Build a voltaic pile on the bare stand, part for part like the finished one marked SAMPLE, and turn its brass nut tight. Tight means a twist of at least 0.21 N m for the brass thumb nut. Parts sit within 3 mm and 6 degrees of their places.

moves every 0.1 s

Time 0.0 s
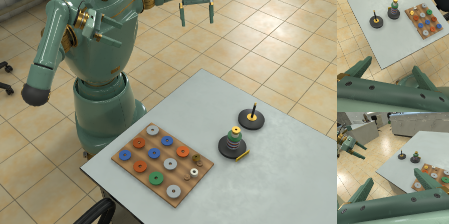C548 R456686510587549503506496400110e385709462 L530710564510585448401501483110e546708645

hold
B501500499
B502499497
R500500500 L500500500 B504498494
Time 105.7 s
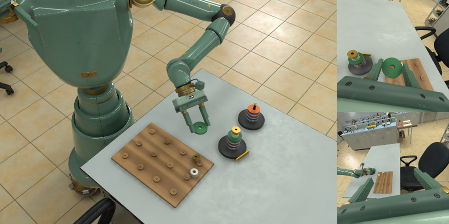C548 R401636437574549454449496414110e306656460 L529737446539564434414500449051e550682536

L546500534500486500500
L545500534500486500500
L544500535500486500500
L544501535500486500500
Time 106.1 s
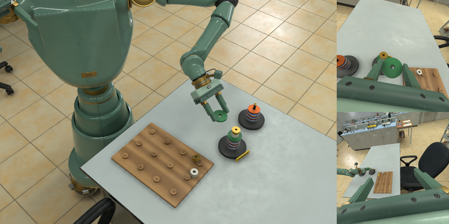C548 R401636437574549454449496414110e306656460 L549737460551564443426499433051e552670546

L545503534501487500500
L545506535501487500500
L544507535500486500500
L542510534500486500500
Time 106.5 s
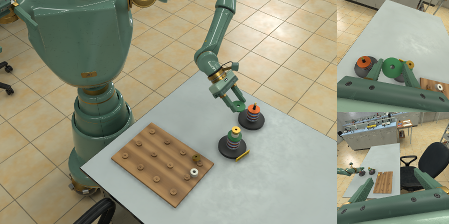C548 R401636437574549454449496414110e306656460 L568740475562564454441499420051e552659553

L542512534501487500500
L539513531500488499500
L534514528500489499500
L525511520500492500500
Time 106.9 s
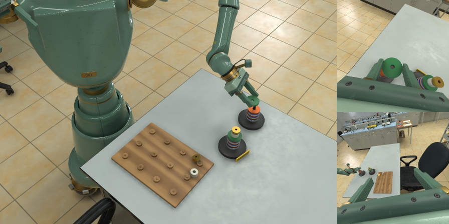C548 R401636437574549454449496414110e306656460 L584746487569564465455500411051e552657554

L516507514501495500500
L508503507
L502500502500499500500
hold
hold
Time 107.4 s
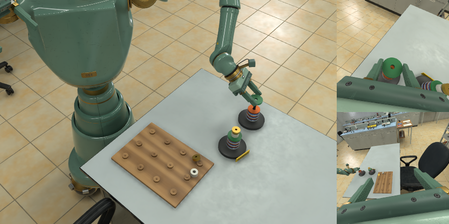C548 R401636437574549454449496414110e306656460 L587747490570564468458500409051e552657555

hold
hold
hold
L499500500
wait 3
L501503500
L503507499
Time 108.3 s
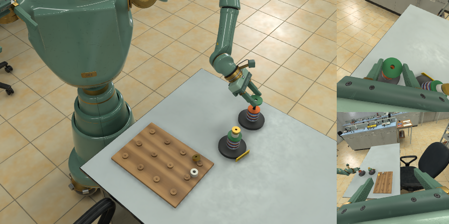C548 R401636437574549454449496414110e306656460 L587748489570564468458500409051e552657554

L502509499
L500509500
L500510501
L500512501
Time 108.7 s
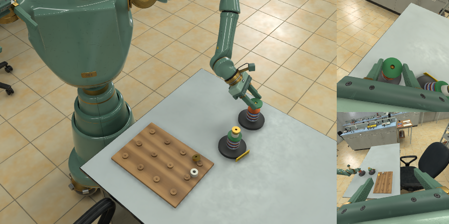C548 R401636437574549454449496414110e306656460 L588752489570564467458500409051e552661553

L499515500
L500514500
L500512500
L500508501
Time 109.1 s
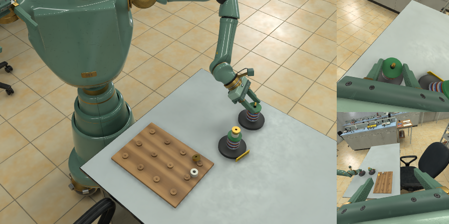C548 R401636437574549454449496414110e306656460 L588758489570564467458500409051e552665551

L499505500
L500501500
hold
hold
L500500500500500500520
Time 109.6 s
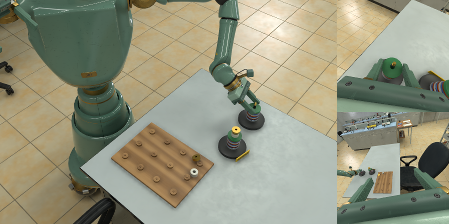C548 R401636437574549454449496414110e306656460 L588759489570564467458500409051e552666551

hold
hold
hold
L500495500
L500487500
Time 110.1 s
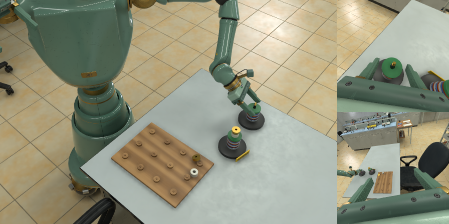C548 R401636437574549454449496414110e306656460 L588758489570564467458500409071e552666551

L500475501
L500464501
L498457498500501500474
L495455494500504500500e495470515
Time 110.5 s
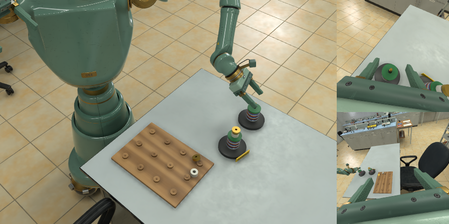C548 R401636437574549454449496414110e306656460 L587744489570564467457500410064e552655555

L489463487500509500500
L481479479500514500500
L475492473500518500500
L473498471500520500500
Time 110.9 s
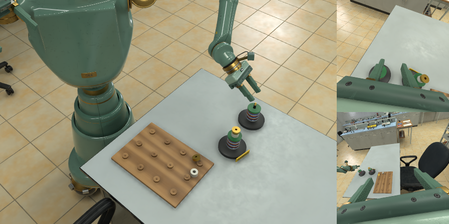C548 R401636437574549454449496414110e306656460 L580734481562564455441501419045e551649558

L473499471499520500500
L473499471499519500500
L472499471500519500500
L472499472500519500500
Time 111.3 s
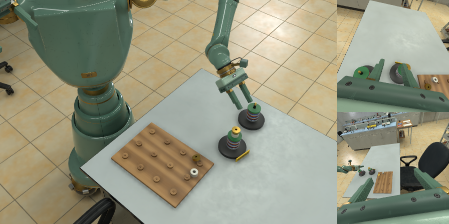C548 R401636437574549454449496414110e306656460 L568734468547564439421501439045e551652556

L472499472499520500500
L472499472499520500500
L472499473500520500500
L472499473500519500500
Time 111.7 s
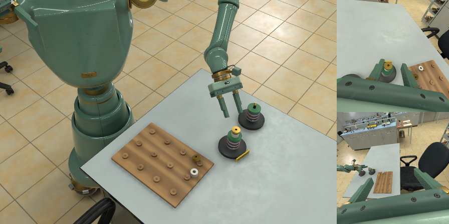C548 R401636437574549454449496414110e306656460 L556734456528564428406501465045e552656553

L472500473499519501500
L471503473499519501500
L470510472500520500500
L469519471500520500500
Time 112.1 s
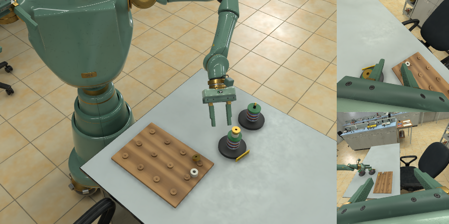C548 R401636437574549454449496414110e306656460 L544736445506564423400500492045e553666549

L469527470500519500500
L470534471500517500500e494533469
L470536473499516499500
L472534476499515499500
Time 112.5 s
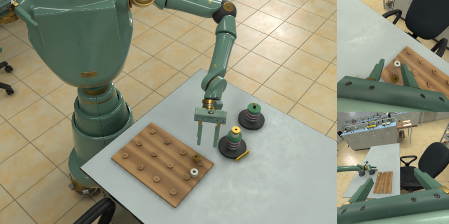C548 R401636437574549454449496414110e306655460 L530750432486564424402499518045e550680536

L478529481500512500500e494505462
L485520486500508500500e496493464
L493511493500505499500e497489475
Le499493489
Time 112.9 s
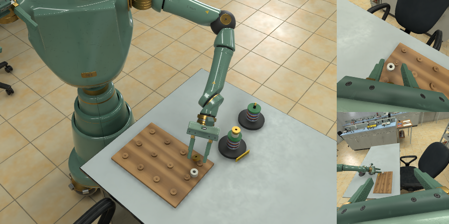C548 R401636437574549454449496414110e306655460 L523759426476563427405499531045e548680522

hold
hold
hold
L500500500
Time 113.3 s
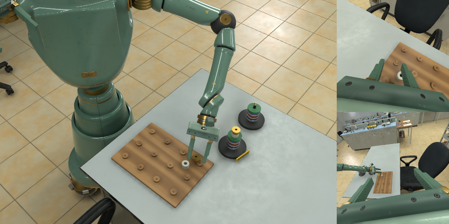C548 R401636437574549454449496414110e306656460 L523760426475564427405500532045e548679521

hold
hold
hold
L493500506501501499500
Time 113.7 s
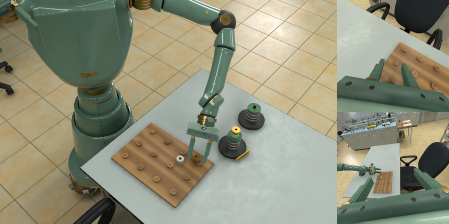C548 R401636437574549454449496414110e306656460 L523760426475564427405500532045e548679521

L487499512503502497500
L481499521504502495500
L475498524504502495500
L479498521504502495500
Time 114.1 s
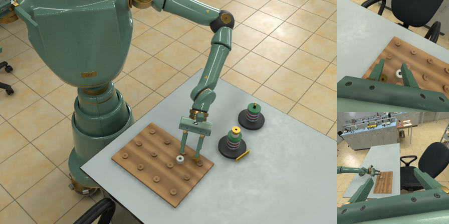C548 R401636437574549454449496414110e306656460 L515759434477569431406504534045e548684530

L484499515503502496500
L491500508
hold
hold
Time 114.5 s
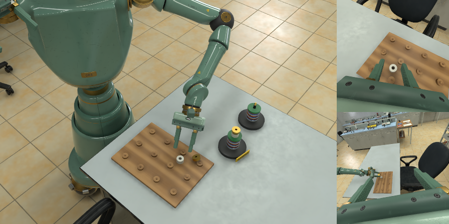C548 R401636437574549454449496414110e306656460 L511759438479571433407506536045e548685532

hold
L499505500499500501500
L498511500499500503500
L496519500498501505500
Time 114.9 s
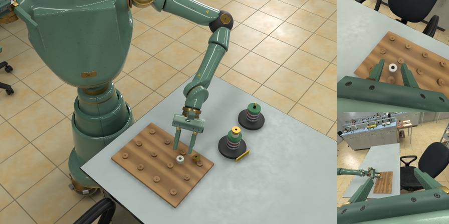C548 R401636437574549454449496414110e306656460 L511762437477570432407504536045e548686532

L496524499497501505500
L496524498497500504500
L497520497498500503500
L498515497
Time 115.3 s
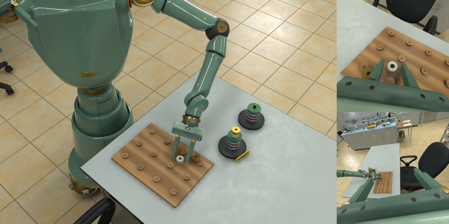C548 R401636437574549454449496414110e306656460 L509772436472566430407500537045e545692530

L499510497
L499505499
L500501500
hold
hold
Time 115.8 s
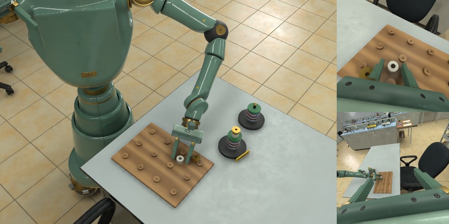C548 R401636437574549454449496414110e306656460 L509774436472566430407500537045e544694528

L499500500500500500460
L499500500500500500460
L499500500500500500469
hold
L500499501
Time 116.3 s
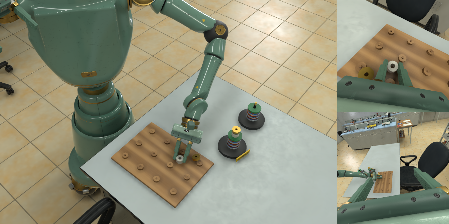C548 R401636437574549454449496414110e306656460 L508774436472566430407500537026e543695528

L500498501
L500491501
L501483501500499500500
L506472504500497500500
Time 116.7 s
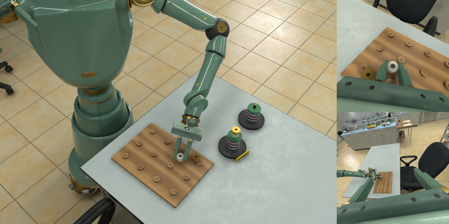C548 R401636437574549454449496414110e306656460 L509769436473566430407500536026e545693530

L511465507500494500500
L521469514500488500500
L529476520500484500500
L534481523500482500500
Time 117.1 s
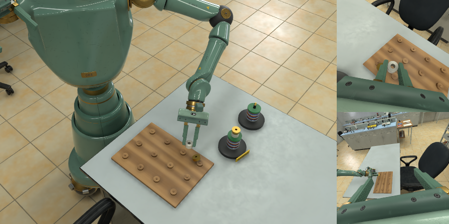C548 R401636437574549454449496414110e306656460 L519757443487567427402500518026e549686540

L535483522500481500500
L535485522500480500500
L535486523500480500500
L534486524500481500500
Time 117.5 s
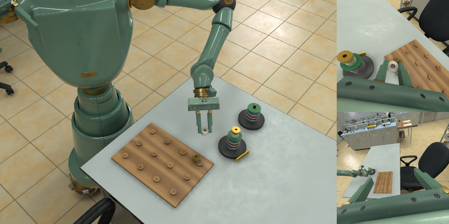C548 R401636437574549454449496414110e306656460 L534750452508566426401500489026e551676549

L534487524500481500500
L534489524500481500500
L534491524500480500500
L534493525500480500500
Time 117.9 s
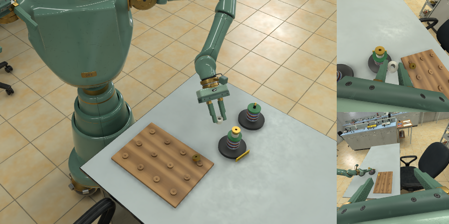C548 R401636437574549454449496414110e306656460 L548746462528566431408500462026e553662551

L534496525500480500500
L534498526501480500500
L535500526501480500500
L535502526501481500500
